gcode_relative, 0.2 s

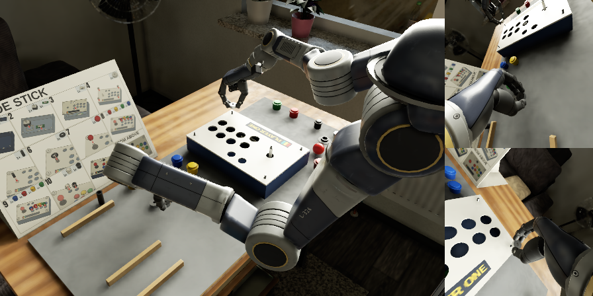R 618 -132 101, 0 0 -100, 92 40 0, 15, tips 15 33 124, 24 61 125, 7 64 125, -10 43 56, -22 42 51. L 485 261 54, 0 0 -100, -46 89 0, 15, tips 15 -32 124, 24 -61 125, 6 -63 125, -10 -41 58, -21 -40 53. Base. Camera -35 630 715, 53 -58 -62, -73 -68 2

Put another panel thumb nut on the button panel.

T1 G91 G1 X0.0 Y0.0 Z0.0 A0.0 B0.0 C0.0 S0.6
T2 G91 G1 X0.1 Y0.2 Z4.1 A0.0 B0.0 C0.0 S0.0
T2 M100 (ring) -0.9 -0.7 -1.7
T2 M100 (little) -0.4 -1.0 -0.9
